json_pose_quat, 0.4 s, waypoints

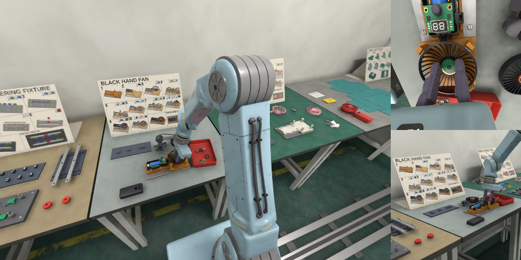R 467 101 45, -3 34 -94, 99 11 1, 24. Base. Camera 20 158 584, 71 -24 -66, -32 -95 0
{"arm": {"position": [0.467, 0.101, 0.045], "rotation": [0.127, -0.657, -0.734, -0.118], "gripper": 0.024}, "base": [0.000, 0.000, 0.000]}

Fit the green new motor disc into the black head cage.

{"arm": {"position": [0.467, 0.101, 0.040], "gripper": 0.018}}
